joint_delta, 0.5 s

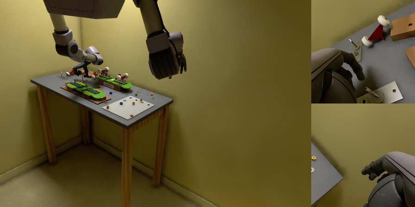R joints -36 30 139 9 -65 24, 306 -329 1006, 0 0 -100, 100 0 0, 96, tips 15 -12 123, 26 105 124, 5 106 125, -16 106 122, -40 102 103. L joints 11 1 61 -36 -80 106, 434 389 814, 0 0 -100, 14 -99 0, 26, tips 15 -18 108, 23 -75 110, 5 -44 74, -11 -40 66, -27 -38 60. Torso joints 764. Base. Camera -797 -593 1348, 86 27 -43, 34 -94 8

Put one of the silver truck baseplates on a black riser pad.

L523498397482564547499t500499500i500500500m500500499r500500499l500500499 B500500500
